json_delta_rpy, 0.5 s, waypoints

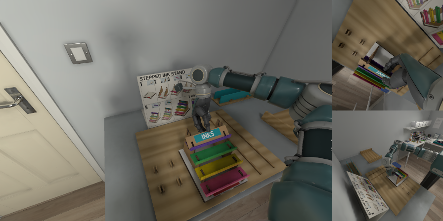R 398 -308 170, -85 0 -53, 53 -1 -85, 18, tips 15 30 124, 24 64 125, 6 63 125, -10 40 66, -22 39 59. Base. Head -21 40. Camera 133 -35 561, 72 -27 -64, -36 -93 0

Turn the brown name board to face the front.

{"arm": {"position": {"x": -10.2, "y": -0.1, "z": -7.0}, "rotation": {"roll": -0.2, "pitch": 0.7, "yaw": 0.0}, "thumb": {"thumb_x": 0.2, "thumb_y": 0.1, "thumb_z": 0.0}, "index": {"index_x": 0.0, "index_y": 0.1, "index_z": 0.0}, "middle": {"middle_x": -0.1, "middle_y": 1.0, "middle_z": 0.5}, "ring": {"ring_x": 0.0, "ring_y": -0.1, "ring_z": 0.0}, "little": {"little_x": 0.2, "little_y": 0.0, "little_z": 0.0}}, "base": {"forward": -0.1, "left": 0.0, "turn_left": 0.0}, "head": {"pan": 0.1, "tilt": 0.0}}
